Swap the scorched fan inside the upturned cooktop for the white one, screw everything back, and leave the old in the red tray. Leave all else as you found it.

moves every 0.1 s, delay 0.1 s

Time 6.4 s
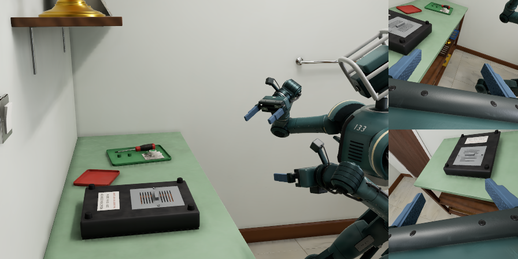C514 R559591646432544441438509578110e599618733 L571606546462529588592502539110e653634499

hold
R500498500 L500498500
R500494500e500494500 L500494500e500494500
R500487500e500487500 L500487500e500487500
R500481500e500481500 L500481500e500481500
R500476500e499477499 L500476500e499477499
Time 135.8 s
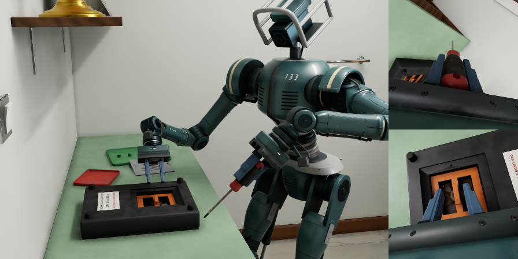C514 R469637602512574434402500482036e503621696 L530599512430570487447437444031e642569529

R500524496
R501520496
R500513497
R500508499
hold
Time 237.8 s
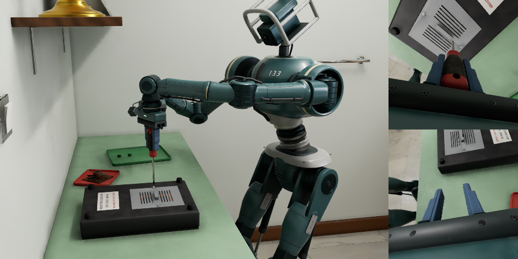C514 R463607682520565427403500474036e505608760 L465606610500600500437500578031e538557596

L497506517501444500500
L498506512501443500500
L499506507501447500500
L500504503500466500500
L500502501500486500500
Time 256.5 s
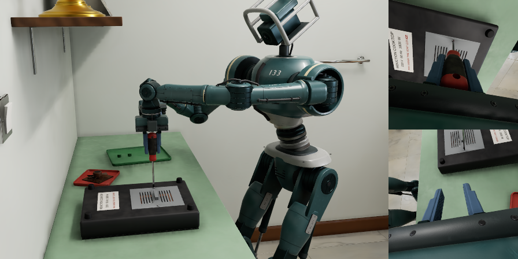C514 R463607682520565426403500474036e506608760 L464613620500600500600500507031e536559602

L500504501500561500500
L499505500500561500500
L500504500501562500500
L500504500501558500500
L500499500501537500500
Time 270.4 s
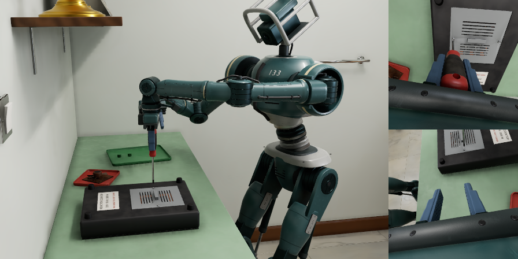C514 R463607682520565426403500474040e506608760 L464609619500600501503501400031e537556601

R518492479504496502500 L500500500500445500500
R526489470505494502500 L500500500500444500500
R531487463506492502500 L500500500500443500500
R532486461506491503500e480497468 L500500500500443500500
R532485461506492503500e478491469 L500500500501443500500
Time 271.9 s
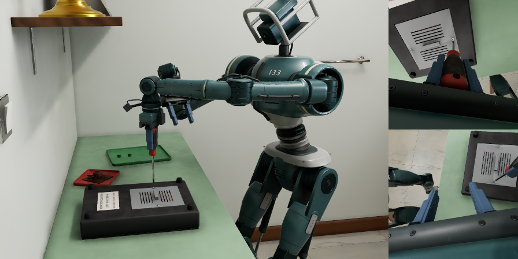C514 R492594646530580448414500450056e486596732 L464608619500600501527499596031e537555600

L510497507510494501500
L513496509513493502500
L515495511515491502500
L515495512516491502500
L515494512516491502500
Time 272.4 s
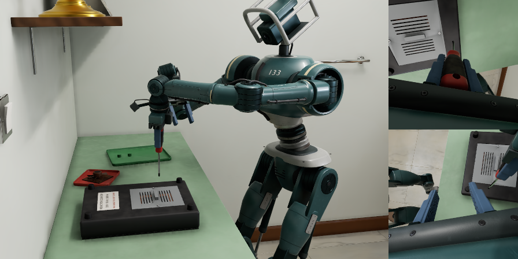C514 R492594646531580448414500450056e486596732 L469606623496598519514482597031e542558588

L516494512516491502500
L516493512517490502500
L516495512517490502500
L516498512517490502500
L516502511517490502500
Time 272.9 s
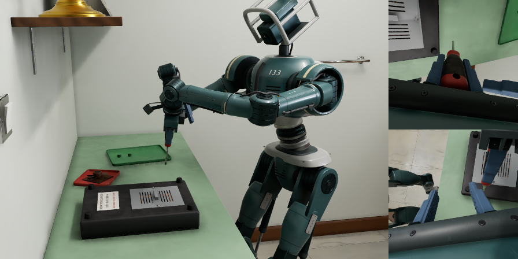C514 R492594646531580448414500450056e486596732 L478603630486588545499455589031e552565573

L516505511518490502500
L516509511517490502500
L515511511517490502500
L515512511517491502500
L514512510516491502500
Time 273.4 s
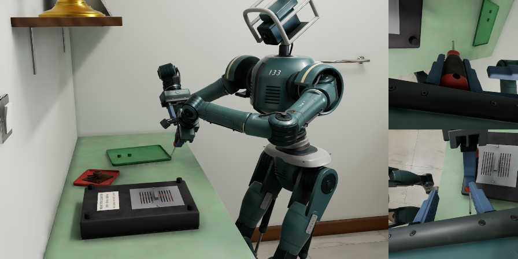C514 R492594646531580448414500450056e486596732 L486607636471568567486428567031e565578564

L514511509516491502500
L514511509516491502500
L513510508514492502500
L510507506511493502500
L507505504508495501500
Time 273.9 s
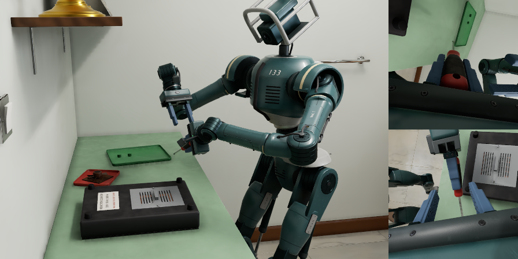C514 R492594646531580448414500450056e486596732 L493613640458548577480412543031e580591560

L504503503
L502502501502499500500
L501501501
L501501500501499500500
L500500500
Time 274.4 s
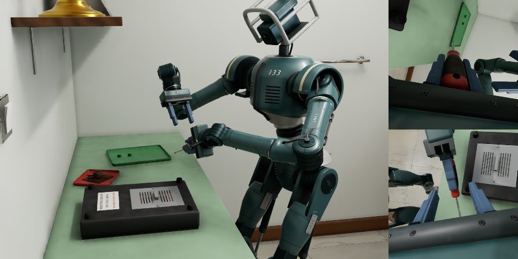C514 R492594646530580448414500450056e486596732 L495615641455543578479410537031e584594560

L500500500
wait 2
R502505498
R505511495
R508520491
R511526487
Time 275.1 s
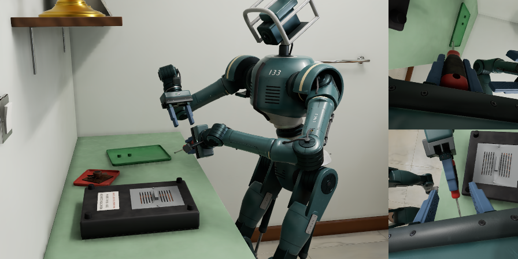C514 R493596645530580448414500450056e486597732 L495615641454543578478409537031e584594560

R513530484
R513531484
R510526486
R507519489
R504513492
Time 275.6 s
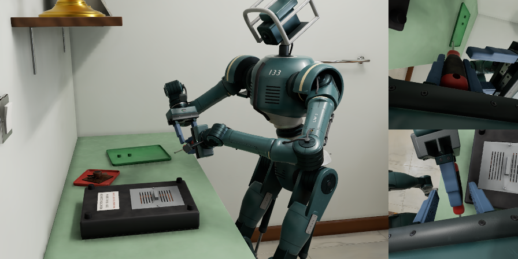C514 R499610638531580448414500449056e491604730 L495615641454543578478410537031e584594560

R503508495
hold
hold
hold
R500500500500500500460
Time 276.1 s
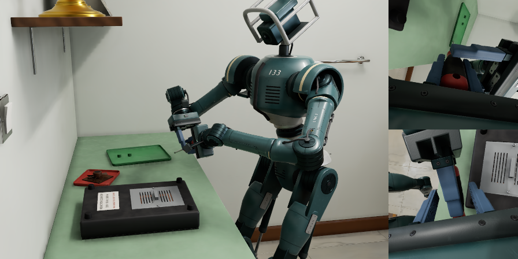C514 R501614636531580448414500450056e492606729 L495615641454543578478409537031e584594560

R500500500500500500460
R500500500500500500460
R500500500500500500460
R500500500500500500465
hold
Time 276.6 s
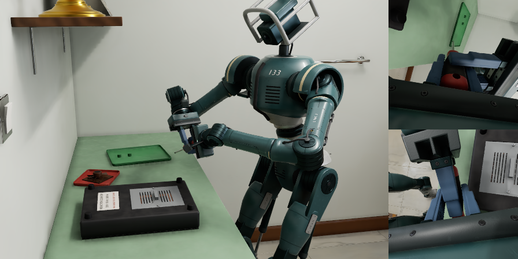C514 R500614636530580448414500450029e492606729 L495615641454543578478409537031e584594560

hold
hold
L500500500500500500525
hold
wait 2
L500500500
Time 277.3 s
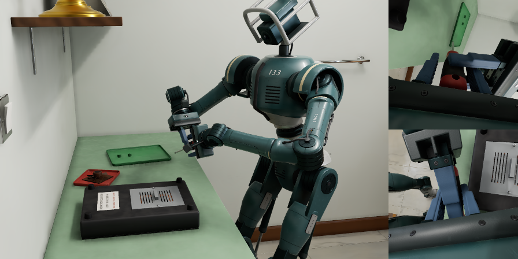C514 R501614636531580448414500449029e492606729 L495615641454543578478409537055e584594560

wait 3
L502498497
L505496492
L510491483
L516485471
R499500501500501500500 L521480464
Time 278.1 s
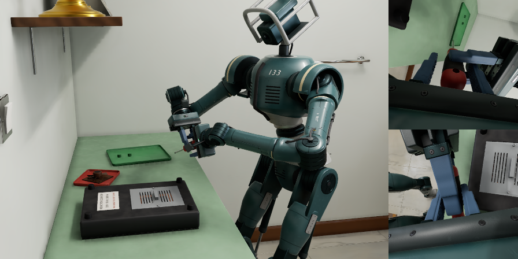C514 R501614636531580448414500450029e492606729 L496613639454543578478410537056e587593558

R498500501501503498500 L522480463
R496501502502506495500 L519482468
R493502504502510492500 L514487476
R490502505503513490500 L508493487
R489502506503514488500
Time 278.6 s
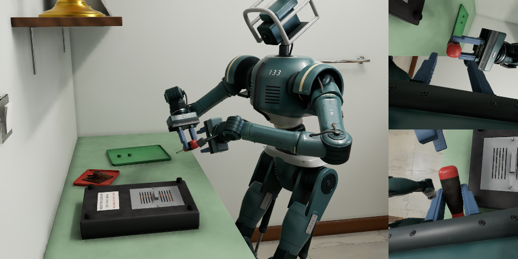C514 R499614636531579447410507457029e492606731 L507603621454543578479409537056e602587552

R489502506503514488500e505506506 L500500499
R490503505503514488500
R489502505504514488500
R489502505504515488500
R489502506503515488500
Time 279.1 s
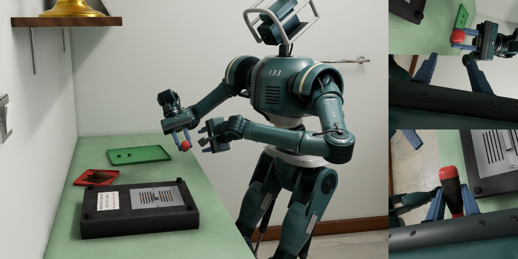C514 R493616639534575443406529482029e495609734 L508603620454542578478409537056e603587552

R489503506503515488500
R488503506504515487500
R488502505504515487500
R488503506503516487500
R488503506503515488500
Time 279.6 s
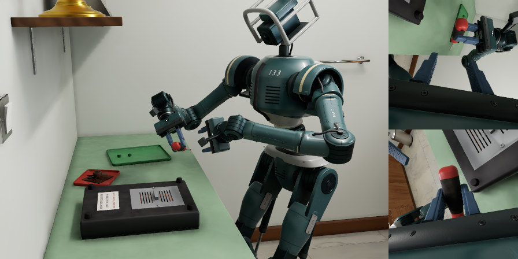C514 R487617642535571438414550509029e496610738 L508603620454542578478409537056e603587552

R487503507504515488500
R486503508504515488500
R485503510504515488500
R485503511504515489500
R484504512505515489500
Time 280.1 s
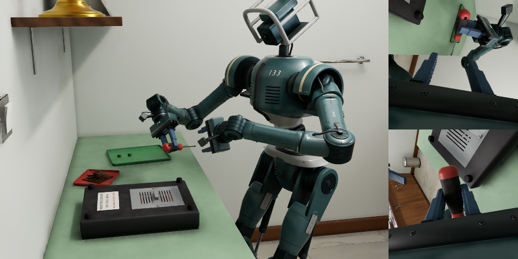C514 R481619646532567434433566534029e498610742 L508603620454542578478409537056e603587552

R483504513505515489500e504501508
R483503513505515489500
R483504513505516489500
R483504513505516489500
R483504513504516489500
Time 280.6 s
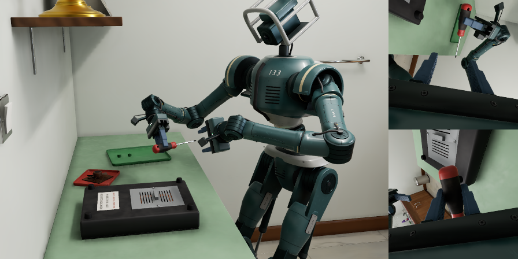C514 R473621652528567431457572554029e499610746 L508603620454542578478409537056e603587552

R483503514504516489500
R482504514505516488500
R482504514505515488500
R483504514505515489500
R483504516505516489500
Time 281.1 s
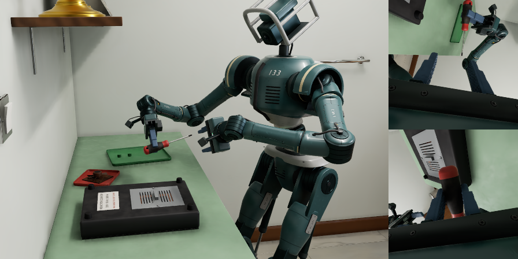C514 R463623660521568430493573568029e500608750 L508603620454542578478409537056e603587552

R483504517505517489500
R484504519505516490500
R485504520505515491500e503498508
R485504522505515491500
R485504522505516490500
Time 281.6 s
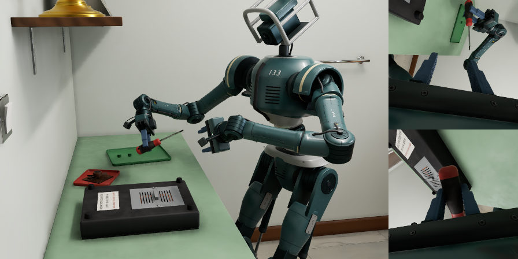C514 R454625669514571431526565572029e501606755 L508603620454542578478409537056e603587552

R484504523505517490500
R484504524505517490500
R484504524506516490500
R484504524506516490500
R484505524505516491500
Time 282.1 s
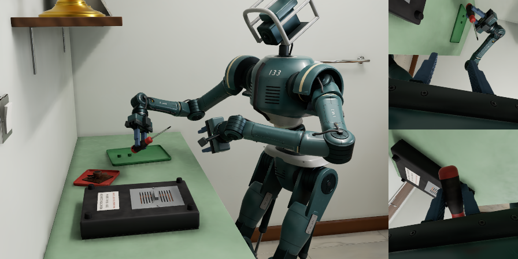C514 R446628682507575435557550565029e501603760 L508603620454542578478409537056e603587552

R484505525505517491500
R485504524506517490500
R486503525506517490500
R488503527506517491500e500495506
R490503529506517492500
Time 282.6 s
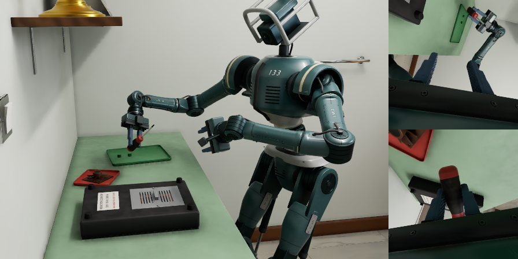C514 R438630694502581441582532547029e501600763 L508603620454542578478409537056e603587552

R492502529506516492500
R493501529506515493500
R493501530506516493500
R494501530506516493500
R494502531506517492500
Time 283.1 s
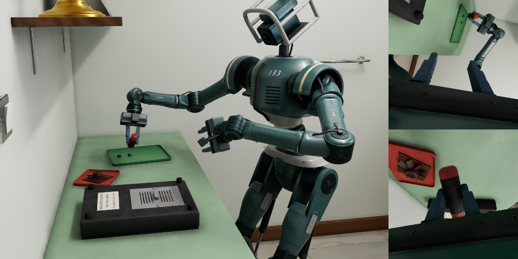C514 R434631709498587451596516524029e502596768 L508603620454542578478409537056e603587552

R494502532507517492500
R493501532507517492500
R493500532507517492500
R494501531506517492500
R495501532506517493500
